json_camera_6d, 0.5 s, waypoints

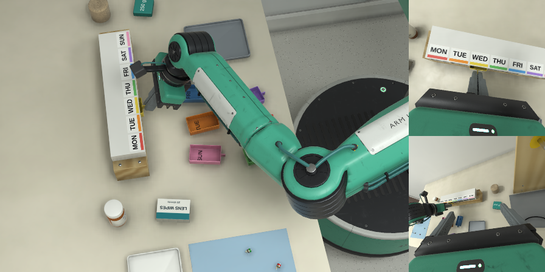R -42 -460 1310, -64 66 38, -30 -68 67, 110. L -119 -71 1343, -45 46 76, -16 -88 44, 1. Camera 1245, -2 -45 -89
{"right": {"position": [-0.042, -0.460, 1.310], "rotation": [-0.703, -0.318, -0.636, -0.300, -0.678, 0.671], "gripper": 0.110}, "left": {"position": [-0.119, -0.071, 1.343], "rotation": [-0.877, -0.078, -0.475, -0.161, -0.882, 0.442], "gripper": 0.001}}

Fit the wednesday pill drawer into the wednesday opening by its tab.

{"right": {"position": [-0.042, -0.460, 1.310], "rotation": [-0.703, -0.318, -0.637, -0.300, -0.679, 0.670], "gripper": 0.110}, "left": {"position": [-0.128, -0.069, 1.342], "rotation": [-0.875, -0.080, -0.477, -0.160, -0.883, 0.442], "gripper": 0.000}}
